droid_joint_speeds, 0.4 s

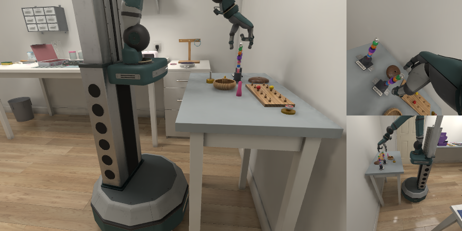R joints -16 0 126 17 0, 499 141 962, 0 0 -100, 96 28 0, 44, tips 15 6 124, 15 86 125, 6 44 74. Torso joints 526. Base. Camera 477 -845 1033, -27 88 -39, 96 28 -3

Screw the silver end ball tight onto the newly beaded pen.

[-0.01, -0.02, -0.02, 0.05, 0.01, 0.81, 0.000, 0.031, 0.000, 0.000, -0.029, 0.000, 0.000, 0.000, 0.000, 0.000, 0.000, 0.000, 0.000]
